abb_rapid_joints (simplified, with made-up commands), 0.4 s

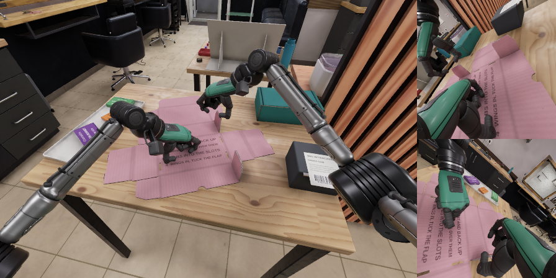R joints 66 21 -35 73 65 -78 -32, 638 -84 74, 4 5 -100, 49 87 6, 19, tips 16 23 106, 17 71 107, 7 44 73, -10 40 66, -21 39 59. L joints 50 24 -41 96 57 -75 -19, 535 25 -1, 1 0 -100, -46 89 -1, 25, tips 15 -20 106, 16 -76 107, 6 -44 74, -9 -40 66, -21 -39 59. Torso joints 201. Base. Head -6 34. Camera 164 -10 432, 71 -9 -70, -10 -99 2
T_ROB_R: MoveAbsJ [65.6,21.0,-35.0,73.3,65.0,-77.9,-32.3], v10, fine, tool0;
T_ROB_R: g_MoveTo 19.0;
T_ROB_R: Set_thumb [16.4,23.4,106.0];
T_ROB_R: Set_index [16.9,70.9,106.8];
T_ROB_R: Set_middle [6.6,43.9,73.4];
T_ROB_R: Set_ring [-9.8,40.3,65.7];
T_ROB_R: Set_little [-21.1,39.1,59.1];
T_ROB_L: MoveAbsJ [50.0,24.3,-40.9,95.7,56.8,-74.8,-19.4], v10, fine, tool0;
T_ROB_L: g_MoveTo 25.3;
T_ROB_L: Set_thumb [14.9,-19.5,106.3];
T_ROB_L: Set_index [16.2,-76.1,106.9];
T_ROB_L: Set_middle [6.4,-43.5,74.1];
T_ROB_L: Set_ring [-9.5,-39.8,65.7];
T_ROB_L: Set_little [-21.1,-38.6,59.2];
Set_torso [201.4];
Set_base [0.0,0.0,0.0];
Set_head [-6.1,34.0];

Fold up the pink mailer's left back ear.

T_ROB_R: MoveAbsJ [60.9,24.7,-37.5,86.4,71.2,-84.5,-35.6], v200, fine, tool0;
T_ROB_R: g_MoveTo 21.1;
T_ROB_R: Set_thumb [16.9,21.9,106.6];
T_ROB_R: Set_index [17.2,72.4,107.5];
T_ROB_R: Set_middle [6.6,43.9,73.8];
T_ROB_R: Set_ring [-9.9,40.3,66.2];
T_ROB_R: Set_little [-21.0,39.2,59.8];
T_ROB_L: MoveAbsJ [52.7,26.7,-36.4,95.4,57.9,-76.5,-16.3], v150, fine, tool0;
T_ROB_L: g_MoveTo 30.0;
T_ROB_L: Set_thumb [16.2,-16.3,106.6];
T_ROB_L: Set_index [15.7,-78.1,107.6];
T_ROB_L: Set_middle [6.4,-43.5,74.3];
T_ROB_L: Set_little [-20.9,-38.6,59.3];
Set_base [0.0,0.2,0.0];
